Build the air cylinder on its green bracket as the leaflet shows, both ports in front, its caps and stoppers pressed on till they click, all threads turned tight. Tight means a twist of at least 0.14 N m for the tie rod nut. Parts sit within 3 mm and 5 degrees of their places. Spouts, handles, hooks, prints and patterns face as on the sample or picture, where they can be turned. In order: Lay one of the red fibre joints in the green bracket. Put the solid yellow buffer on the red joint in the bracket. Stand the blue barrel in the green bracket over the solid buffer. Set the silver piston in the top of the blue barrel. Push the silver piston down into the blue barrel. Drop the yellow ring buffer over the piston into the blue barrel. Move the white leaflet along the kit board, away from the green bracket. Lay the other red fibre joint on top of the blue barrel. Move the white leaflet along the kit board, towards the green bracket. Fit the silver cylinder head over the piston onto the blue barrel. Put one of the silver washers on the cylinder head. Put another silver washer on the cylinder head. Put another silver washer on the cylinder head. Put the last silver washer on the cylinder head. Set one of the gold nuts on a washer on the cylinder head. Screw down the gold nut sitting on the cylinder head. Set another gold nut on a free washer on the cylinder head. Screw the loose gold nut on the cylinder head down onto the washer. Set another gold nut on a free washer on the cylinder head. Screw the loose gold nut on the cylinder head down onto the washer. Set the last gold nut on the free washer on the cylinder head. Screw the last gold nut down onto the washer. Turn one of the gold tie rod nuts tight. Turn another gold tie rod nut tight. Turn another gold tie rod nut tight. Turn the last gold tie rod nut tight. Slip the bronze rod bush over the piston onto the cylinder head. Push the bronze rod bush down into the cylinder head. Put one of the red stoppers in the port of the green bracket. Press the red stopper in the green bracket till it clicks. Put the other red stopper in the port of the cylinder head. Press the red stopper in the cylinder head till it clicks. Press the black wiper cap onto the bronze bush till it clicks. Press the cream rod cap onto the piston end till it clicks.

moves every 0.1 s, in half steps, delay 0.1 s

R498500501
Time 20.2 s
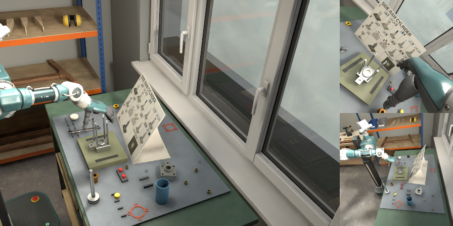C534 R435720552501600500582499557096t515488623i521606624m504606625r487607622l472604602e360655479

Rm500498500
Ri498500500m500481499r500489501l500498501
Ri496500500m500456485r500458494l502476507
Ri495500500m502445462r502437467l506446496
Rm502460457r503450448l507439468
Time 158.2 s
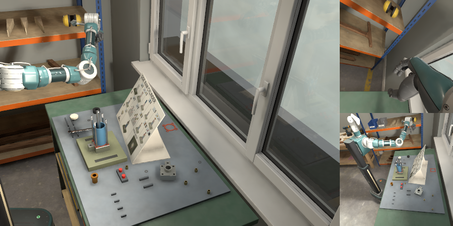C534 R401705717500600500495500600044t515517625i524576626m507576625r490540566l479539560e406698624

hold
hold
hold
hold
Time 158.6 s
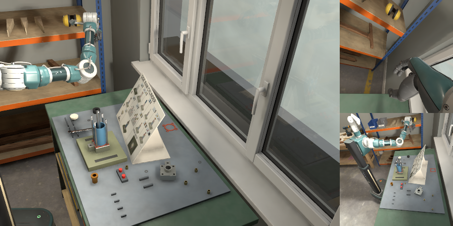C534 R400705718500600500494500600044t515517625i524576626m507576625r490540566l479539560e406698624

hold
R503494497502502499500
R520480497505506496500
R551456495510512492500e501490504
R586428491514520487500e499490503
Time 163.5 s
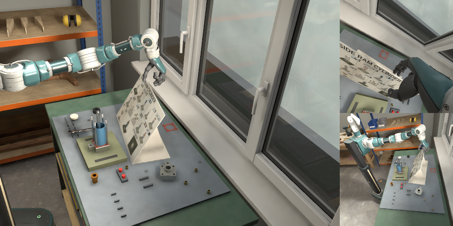C534 R489699610460591488587542525044t515517625i524576626m507576625r490540566l479539560e414678618

R506524517500498500500
R509536526500496500500
R510538528
R507534521502498499500
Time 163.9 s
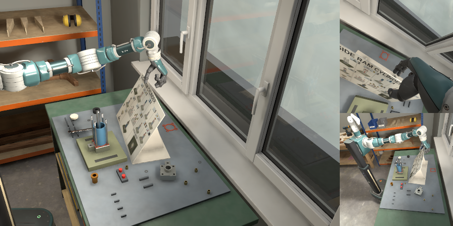C534 R491705615459590487586543527044t515517625i524576626m507576625r490540566l479539560e414680618

R504524511
hold
hold
R497498497
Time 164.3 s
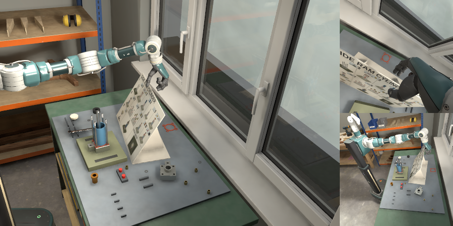C534 R492709617460591488587542527044t515517625i524576626m507576625r490540566l479539560e414681618

hold
hold
R494508496
R491516493500498500500
R490522491
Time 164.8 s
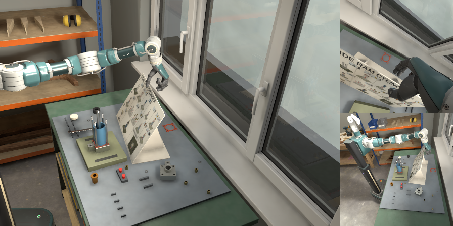C534 R492711617460591487586542528044t515517625i524576626m507576625r490540566l479539560e413682618

R492522488
R490524489
R490522491
R490520491
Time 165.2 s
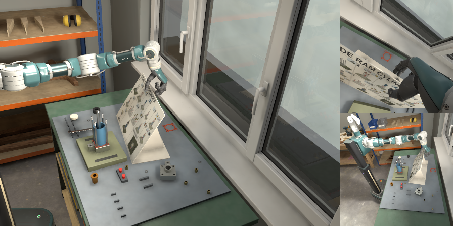C534 R491716615460591487586542528044t515517625i524576626m507576625r490540566l479539560e412686620

R492518490
R494512494
hold
R497498497498498501500
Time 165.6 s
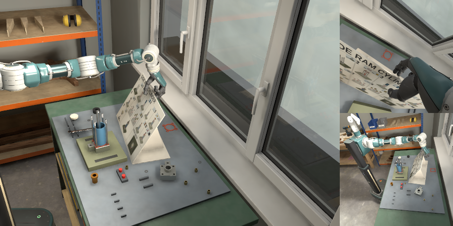C534 R490719614460591487586542528044t515517625i524576626m507576625r490540566l479539560e411688621

hold
R497498497500500500500
hold
Rt500504500i500497500m500497500
Rt500506500i500495500m500495500
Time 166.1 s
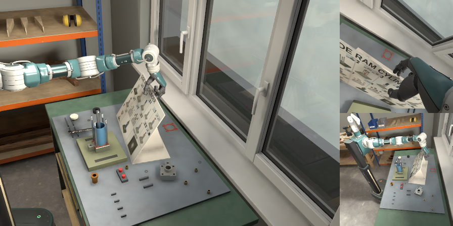C534 R490719614460591487586542528044t515518625i524576626m507576625r490540566l479539560e411688621

Ri500495500m500495500
Rt499505500i500495500m500495500
Rt499505500i500495500m500495500
Rt500505500i500494500m500495500
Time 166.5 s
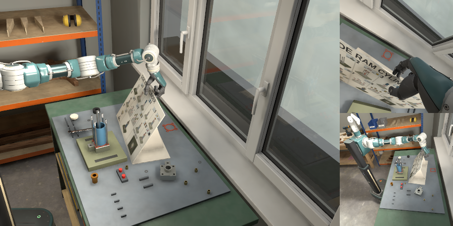C534 R490719614460591487586542528031t515524625i524570626m507570625r490540566l479539560e411688621

Rt500506500i500494500m500495500
Rt500506500i500494500m500495500
Rt500505500i500494500m500495500
Rt500506500i500494500m500495500
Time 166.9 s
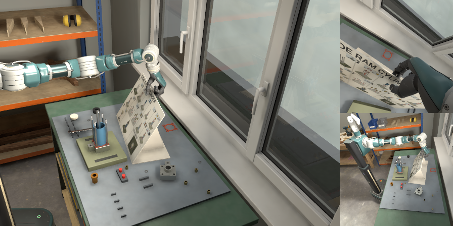C534 R490719614460591487586542528017t515531625i524562626m507563625r490540566l479539560e411688621

Rt500506500i500494500m500495500
Rt500506500i500494500m500495500
Rt500506500i500494500m500495500
Rt500506500i500499500m500494500
